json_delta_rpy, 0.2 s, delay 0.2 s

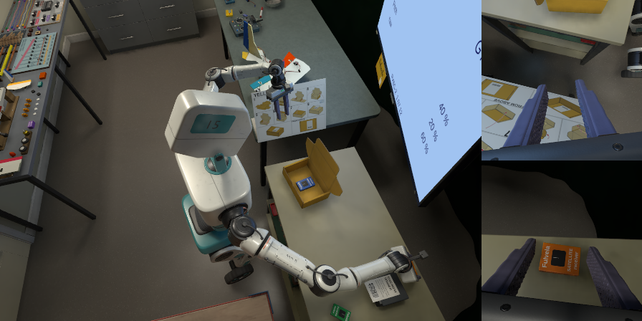R 661 -598 42, 58 -20 -79, -33 -95 0, 74. L 499 256 219, 4 -29 -96, -99 -16 1, 40. Base. Camera -8 -513 1303, 16 49 -86, 91 -41 -7

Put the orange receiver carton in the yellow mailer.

{"right": {"position": {"x": 0.3, "y": -0.1, "z": -5.2}}}
